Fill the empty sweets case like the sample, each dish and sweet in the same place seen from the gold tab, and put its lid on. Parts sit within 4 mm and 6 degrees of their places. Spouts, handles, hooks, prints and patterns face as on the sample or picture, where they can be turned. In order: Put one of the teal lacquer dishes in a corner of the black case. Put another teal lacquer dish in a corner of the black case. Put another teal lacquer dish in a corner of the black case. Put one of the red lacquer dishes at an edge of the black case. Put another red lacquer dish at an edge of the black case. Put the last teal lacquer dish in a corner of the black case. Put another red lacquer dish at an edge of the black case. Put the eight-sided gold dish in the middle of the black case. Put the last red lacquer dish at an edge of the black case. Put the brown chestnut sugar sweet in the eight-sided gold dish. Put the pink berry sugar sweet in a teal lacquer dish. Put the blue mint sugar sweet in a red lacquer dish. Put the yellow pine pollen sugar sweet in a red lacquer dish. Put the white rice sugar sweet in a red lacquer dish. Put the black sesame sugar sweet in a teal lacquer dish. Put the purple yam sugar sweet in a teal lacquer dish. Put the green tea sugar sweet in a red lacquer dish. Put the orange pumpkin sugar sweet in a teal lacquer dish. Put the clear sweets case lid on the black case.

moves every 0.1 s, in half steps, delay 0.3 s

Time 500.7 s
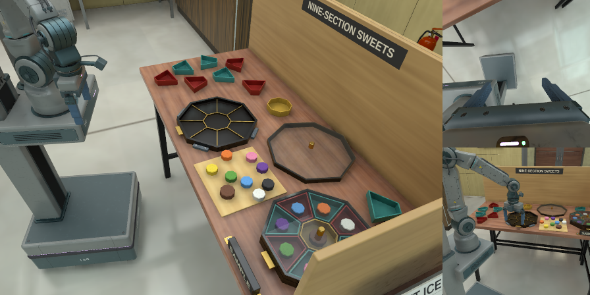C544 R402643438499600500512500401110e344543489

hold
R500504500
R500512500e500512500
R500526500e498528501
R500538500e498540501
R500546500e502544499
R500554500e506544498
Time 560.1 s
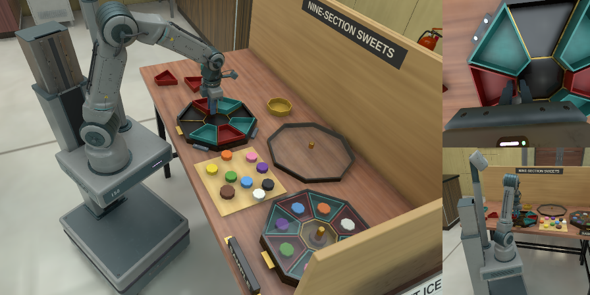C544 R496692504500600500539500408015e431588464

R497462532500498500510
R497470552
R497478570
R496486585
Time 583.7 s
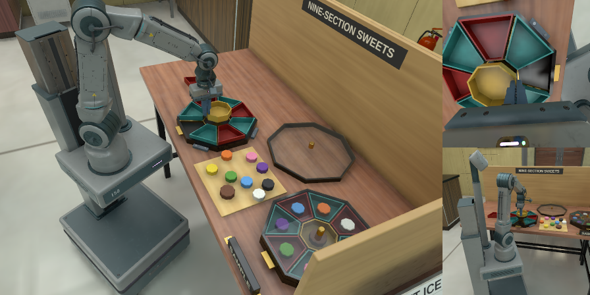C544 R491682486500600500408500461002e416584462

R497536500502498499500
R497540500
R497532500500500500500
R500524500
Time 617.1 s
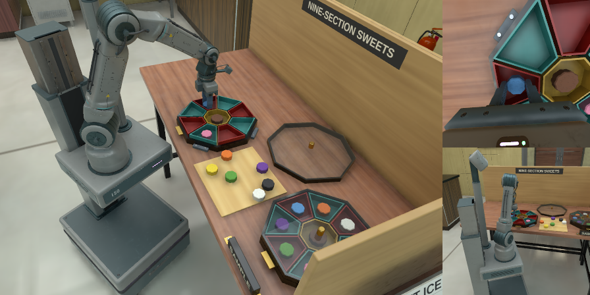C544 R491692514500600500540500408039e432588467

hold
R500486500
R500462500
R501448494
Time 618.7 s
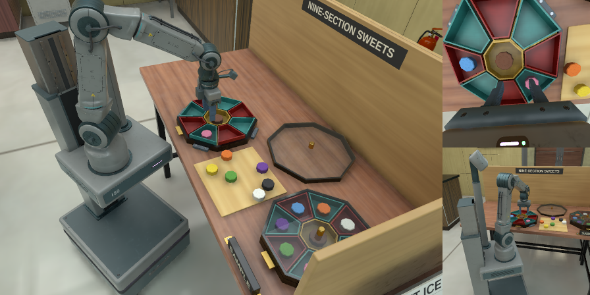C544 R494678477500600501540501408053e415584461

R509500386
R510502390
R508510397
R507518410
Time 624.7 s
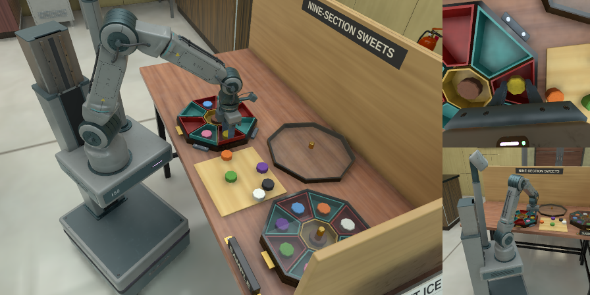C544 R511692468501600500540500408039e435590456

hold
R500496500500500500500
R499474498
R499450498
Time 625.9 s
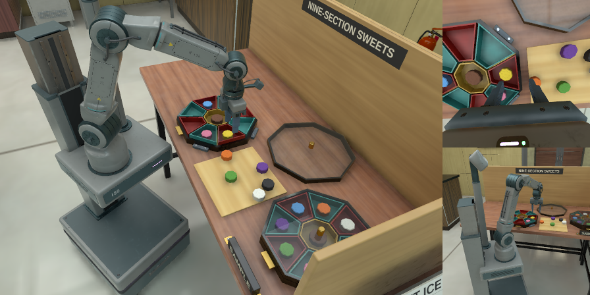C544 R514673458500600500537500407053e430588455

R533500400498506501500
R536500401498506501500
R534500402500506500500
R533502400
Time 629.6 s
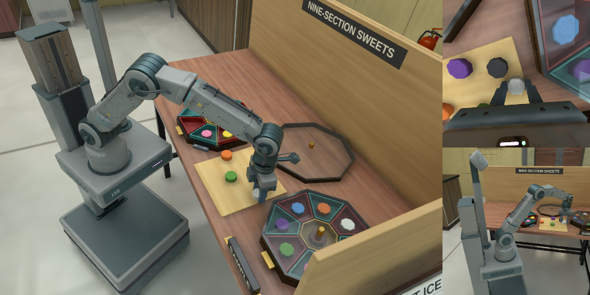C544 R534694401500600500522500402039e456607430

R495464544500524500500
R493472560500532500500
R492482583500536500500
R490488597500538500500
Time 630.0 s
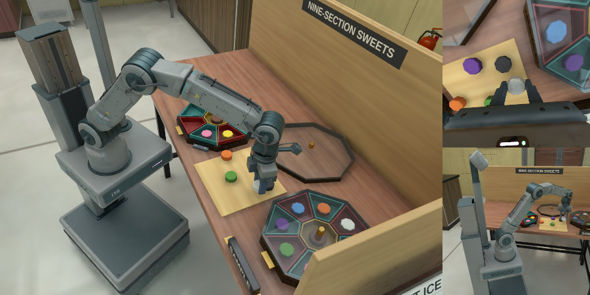C544 R534685404500600500516500401039e454605432

R487494607500540500500
R488498611502540499500
R488500614503540500500
R488500614501540502500
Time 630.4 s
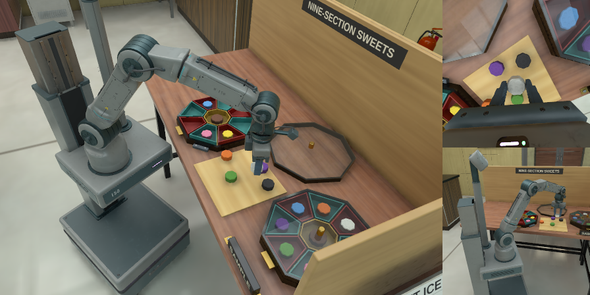C544 R532680420500600499491499400039e450599441

R488500614500538500500
R488500614500538500500
R487498612503540500500
R489498613503540500500
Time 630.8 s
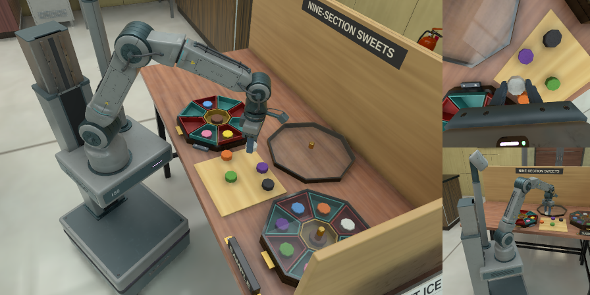C544 R530680443500600499463500407039e446595452

R488500614500540500500
R488500614500540500500
R487502607500540500500
R490504597503540500500
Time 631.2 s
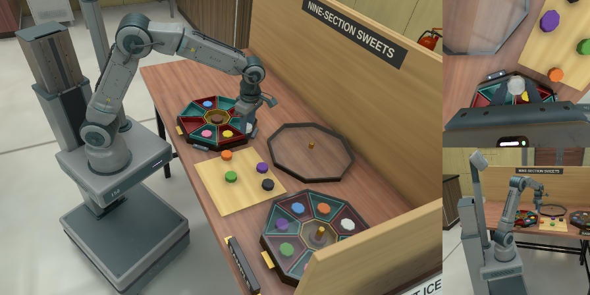C544 R528680467500600500438500421039e444594460

R491506582503536500500
R492508563500534500500
R496508541500526500500
R499506526500518500500
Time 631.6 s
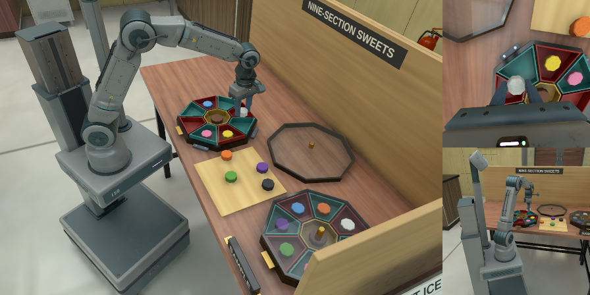C544 R525681490500600499418500443039e444594469

R500506510
R498506504
hold
hold
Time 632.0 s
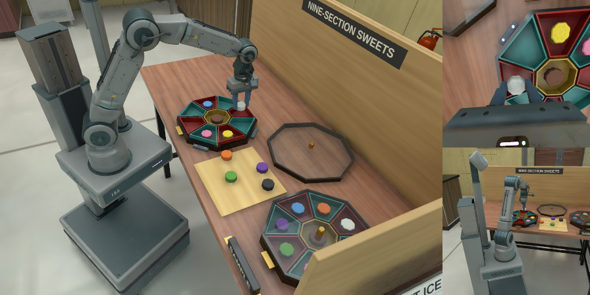C544 R524682500500600499409500458039e445595473

R500500500
hold
R500504500
R502518499
R502532499
R502536499
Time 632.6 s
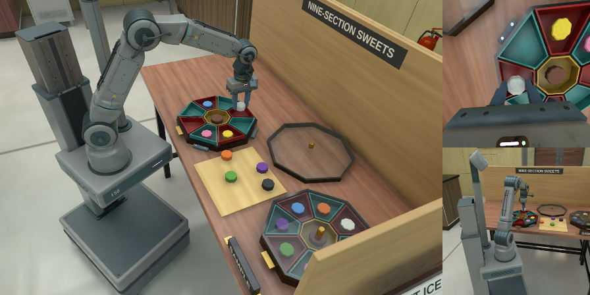C544 R524683501500600499408500460039e446595474

R500532500
R500524500
R500516500
hold
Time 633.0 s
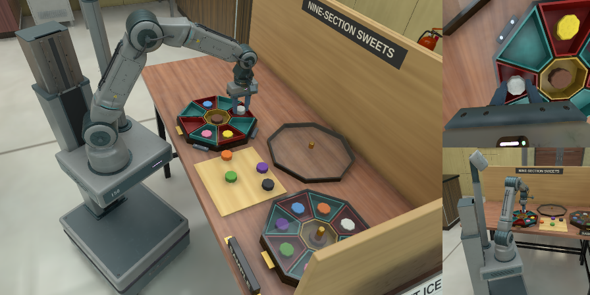C544 R525689500500600499408500460039e448597474

R500502500
hold
hold
R499502498500500500504
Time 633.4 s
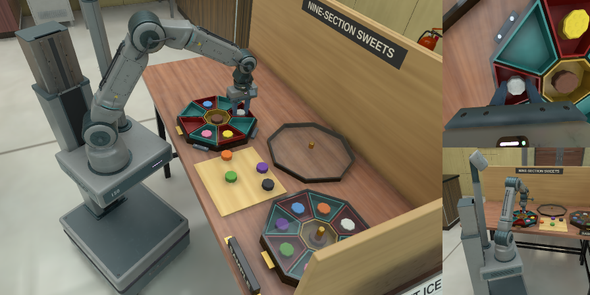C544 R525692501500600499408500460039e449597474

hold
R500500500
hold
R500486500
R500462500
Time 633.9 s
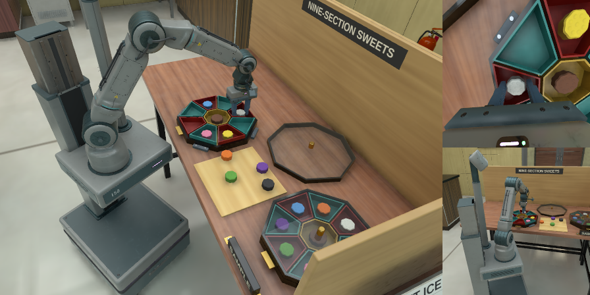C544 R525693500500600499408500460043e449597474

R501440494
R502428483
R506430465500502500510
R511442444
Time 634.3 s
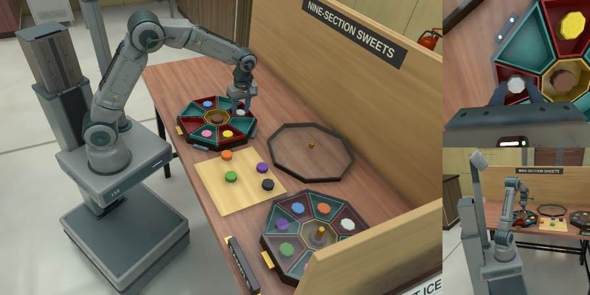C544 R525691500500600499408500460043e448597474

R517458425500502500500
R519474408500504500500
R522486396
R523494388500502500500
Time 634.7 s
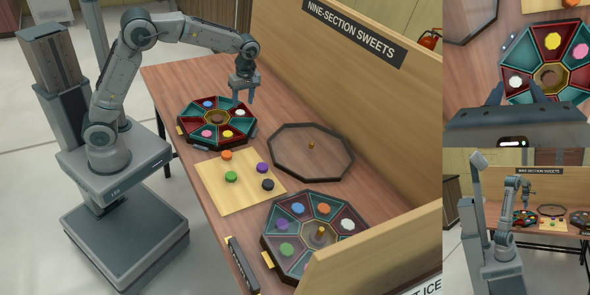C544 R526676496500600499408500461053e444594471

R524498385500504500500
R524500385
R524502385500502500500
R524500385500504500500
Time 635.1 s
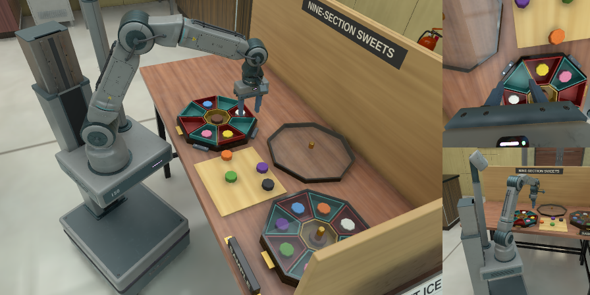C544 R530671473500600500407500463053e445594464

R523500383
R524500385499502498500
R523508388499502498500
R521518394500504500500
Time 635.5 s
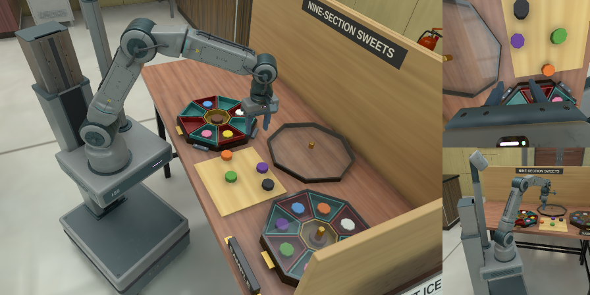C544 R534671451500600500406500465053e449596457

R519532408500504500500
R517544425
R512550446499502498500
R506550465
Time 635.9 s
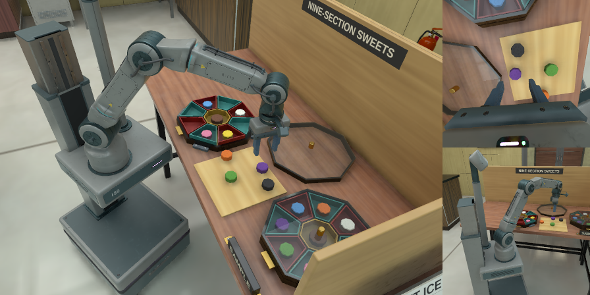C544 R540673425500600500405500467053e456602448

R501536482500502500500
R502516489
R501504494
R500500497
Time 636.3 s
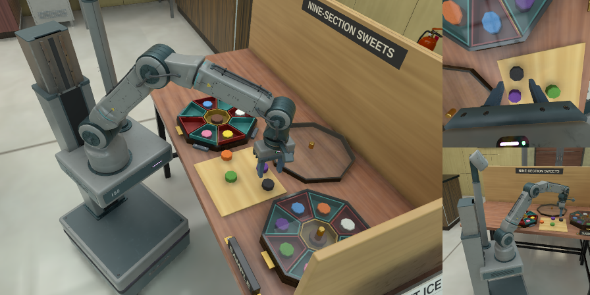C544 R542683412500600500405500469053e461607442

hold
hold
R498520501498498501500
R498540501498496501500
R501542502
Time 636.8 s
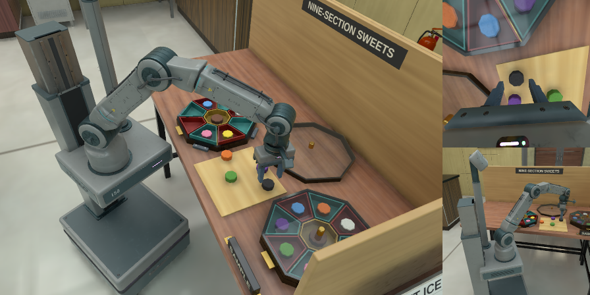C544 R543685411500600500405500469053e462608441

R500530500
R500518500
R500512500
hold
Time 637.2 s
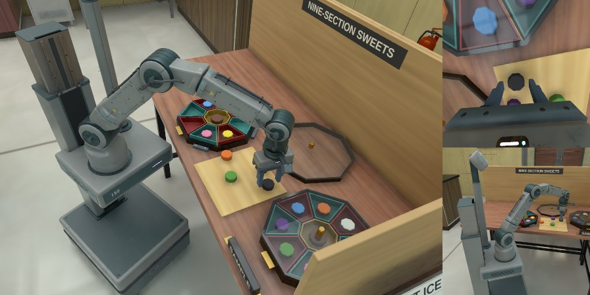C544 R542691411500600499405499468053e463609441

hold
R500500500500500500485
hold
hold
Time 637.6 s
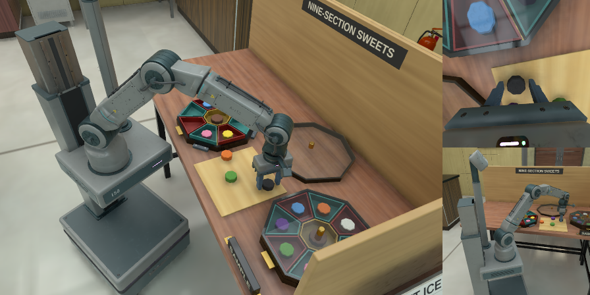C544 R543694411500600499405500468053e464610441

hold
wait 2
R500476500
R498454501
R496446511500504500500
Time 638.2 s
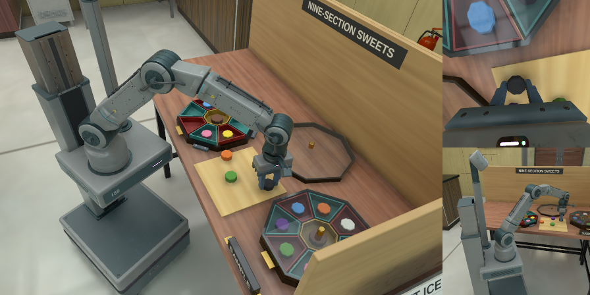C544 R543694411500600499405500468039e464610441

R494452522500510500500
R491462542500516500500
R484470559500520500500
R479480576500524500500
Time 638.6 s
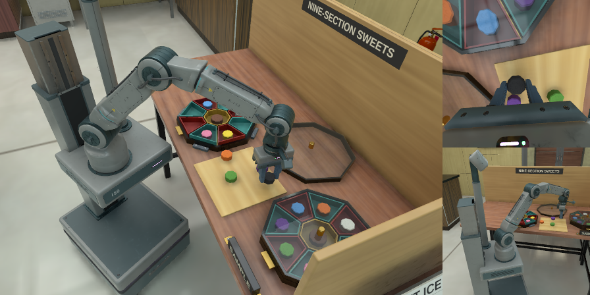C544 R542686413500600500405500470039e462608442

R476486588500526500500
R474494599500526500500
R473498605501524502500
R472500606503524500500
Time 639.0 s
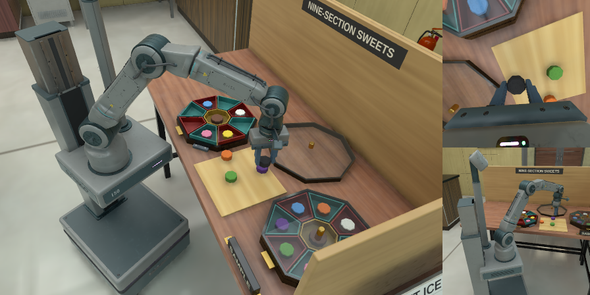C544 R539680426500600499401500485039e457603448

R472500606502526499500
R471498604500526500500
R472500603500526500500
R474502599501526502500
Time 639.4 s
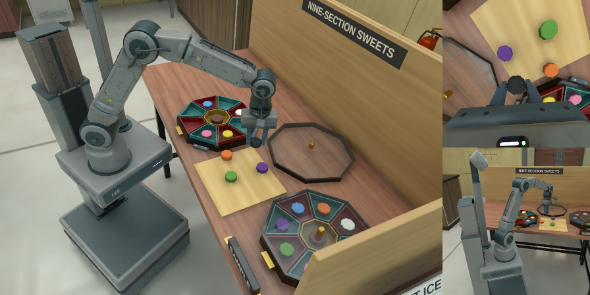C544 R533680448500600500400500503039e450597458

R475502591501524502500
R480506577500524500500
R484508559500522500500
R490508540502516499500
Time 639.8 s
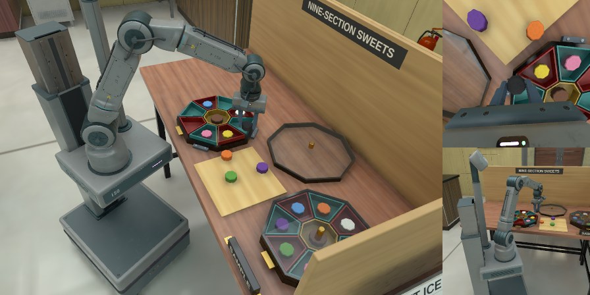C544 R528680469500600500402500522039e444594466

R492508523503510500500
R497506510
R500506503500502500500
hold
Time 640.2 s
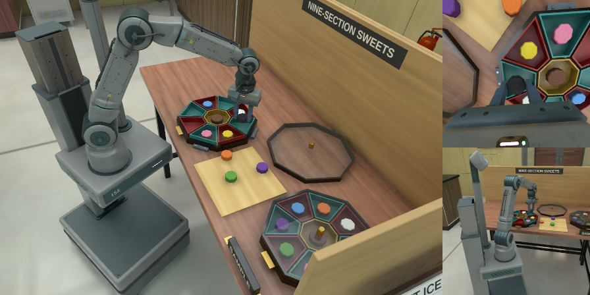C544 R525682480500600500406500535039e442593470

hold
hold
R501518502
R501538502
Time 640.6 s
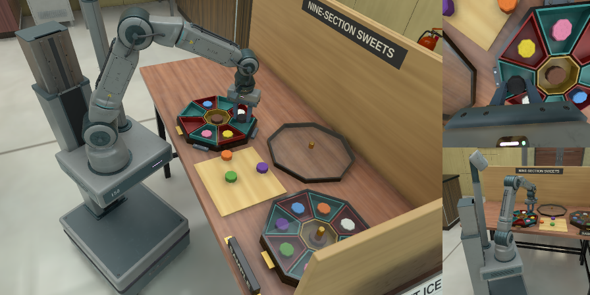C544 R524683481500600500407500537039e443593471

R501542502
R500534500
R500522500
R500516500
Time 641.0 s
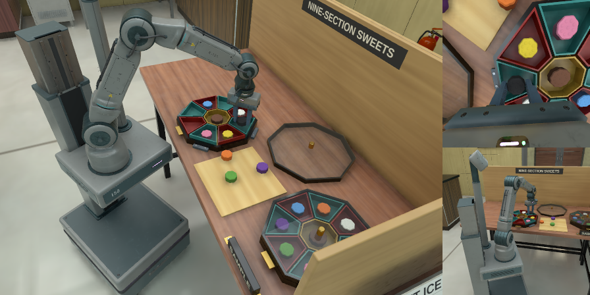C544 R525688481500600500407500537039e444594471

hold
R500504500
hold
hold
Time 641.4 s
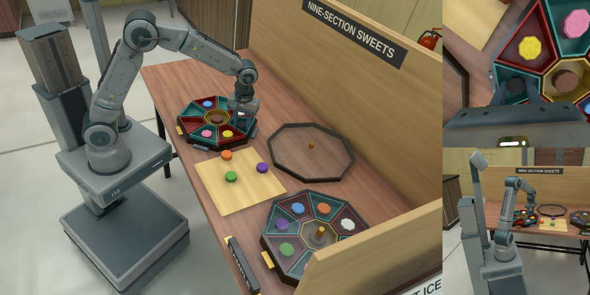C544 R525692482500600500407500537039e446595471

R500502500500500500504
hold
hold
hold
R497486500
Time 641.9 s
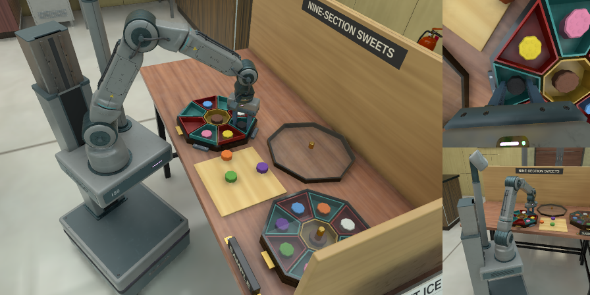C544 R525692482500600500407500537043e446595471

R497462500
R501448494500502500500
R505454484500504500500
R511468464500506500510
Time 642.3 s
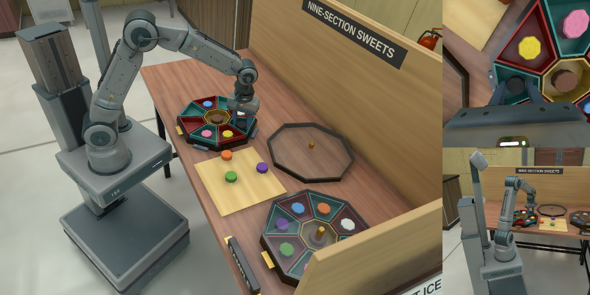C544 R525691482500600500407500537043e446595471

R515476446500508500500
R522484429500512500500
R527490412500512500500
R531494397500512500500
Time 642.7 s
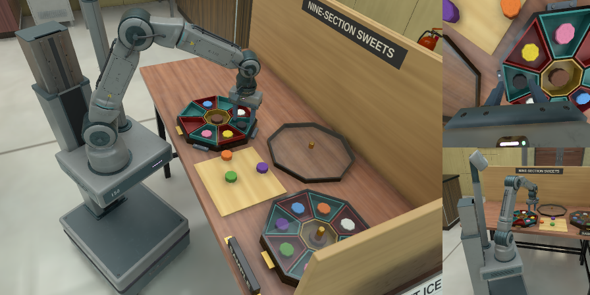C544 R526682477500600500408500540053e443594470

R530496390500514500500
R531502392500514500500
R531510397500512500500
R526516411500512500500
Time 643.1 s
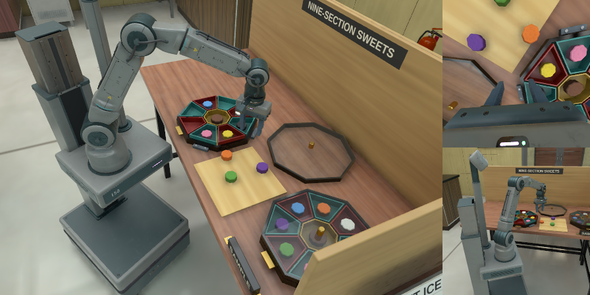C544 R532680457500600500412500548053e447595465

R521520427498512501500
R516522448498510501500
R510522467500506500500
R506516481499504498500
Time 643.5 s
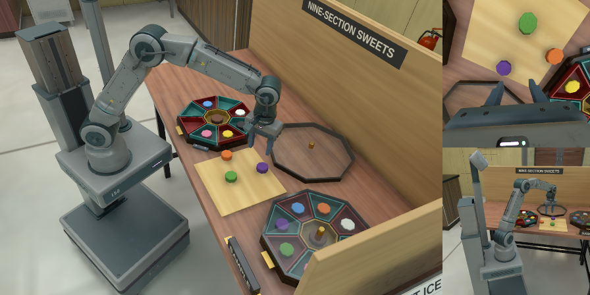C544 R537682437500600500417500556053e454600458

R503508490
R501502494
hold
hold
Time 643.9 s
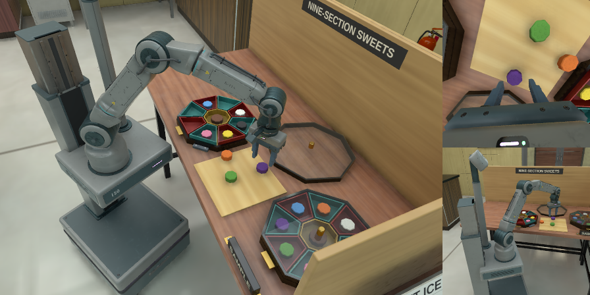C544 R539686431500600500420500560053e458603455

hold
R500516500
R500532497502500499500
R499536496
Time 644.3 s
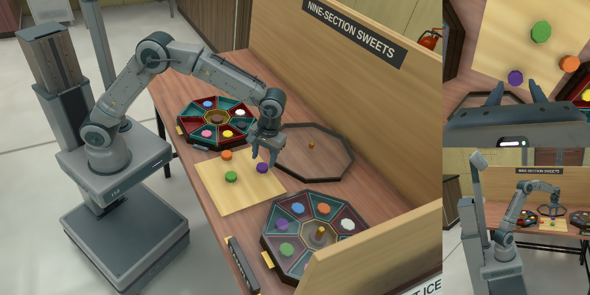C544 R540686430500600499420500560053e459603455

R498528497
R500520500
R500512500
hold
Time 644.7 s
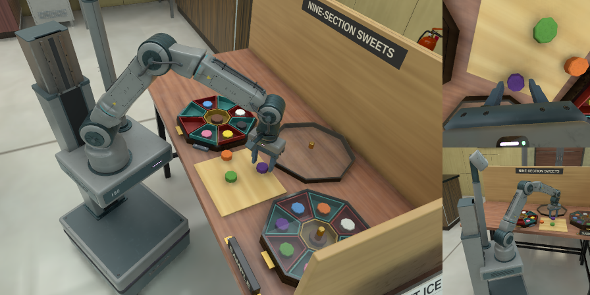C544 R539692429500600500420500560053e460604454

R500500500
R500500500500500500485
hold
hold
hold
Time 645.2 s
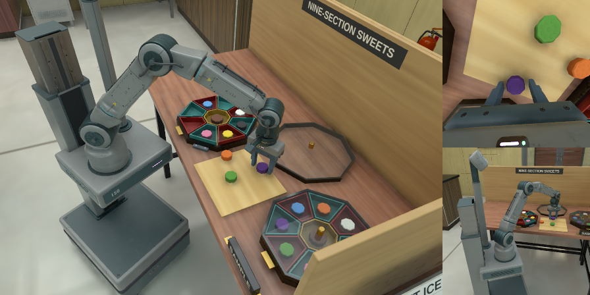C544 R539694430500600500420500560053e461605454

hold
hold
hold
hold
R500476500
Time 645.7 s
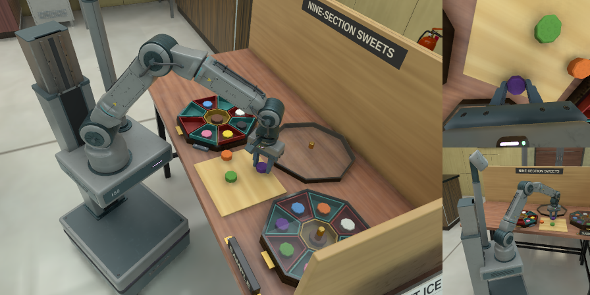C544 R539694430500600500420500560039e461605454

R498454501
R493448508500498500500
R485458516500496500500
R473466530500496500500
R461472544500494500500
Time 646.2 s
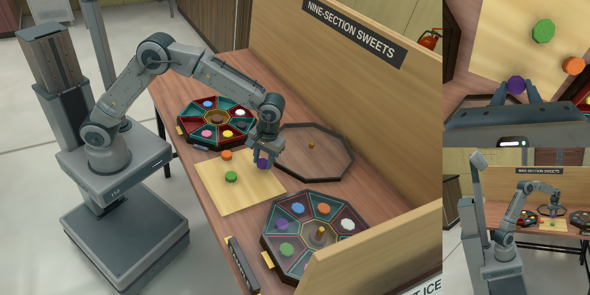C544 R539688430500600500420500560039e459604454

R450482560500494500500
R440490570501492502500
R432494576501492502500
R431498579500494500500
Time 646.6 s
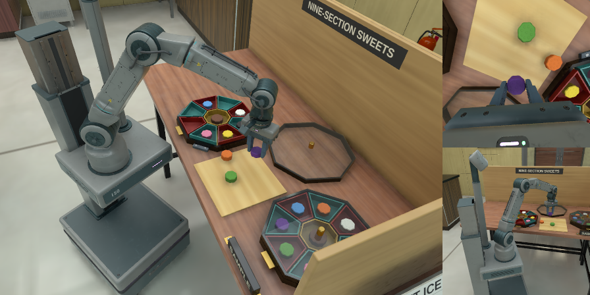C544 R533681437500600500417500556039e452598457

R430498580500494500500
R430498580500492500500
R430500580501492502500
R428500581500492503500
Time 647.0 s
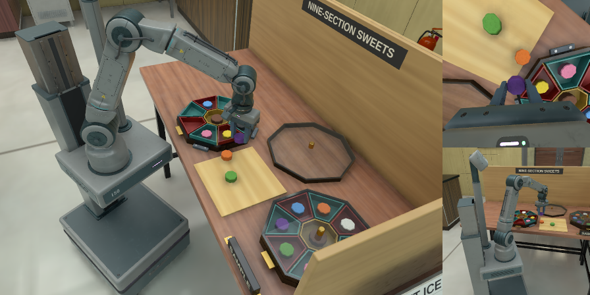C544 R519681453500600500415500552039e439591462

R430500580500494503500
R429498583500494500500
R430498580500492500500
R429500578501492502500
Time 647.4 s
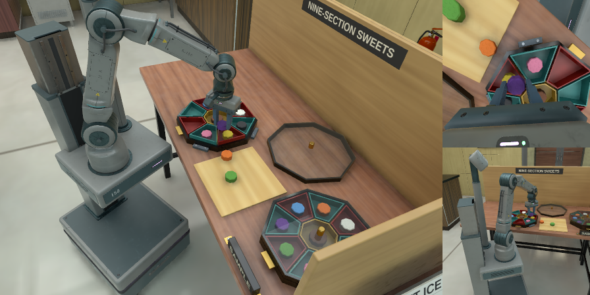C544 R504681470500600500412500547039e426586464

R433502575501492502500
R440504570501494502500
R449506558500494500500
R459508546500494500500
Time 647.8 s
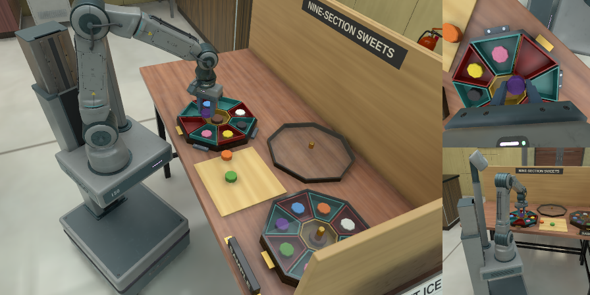C544 R489681487500600500410500543039e415584465

R473508530
R484506519501496502500
R493506508
R497506502
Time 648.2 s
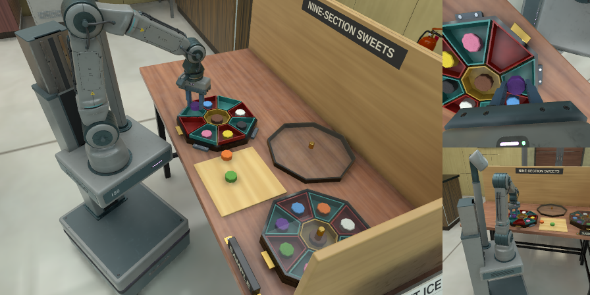C544 R479682499500600499408500538039e409583465

R500504500
hold
hold
R502516499
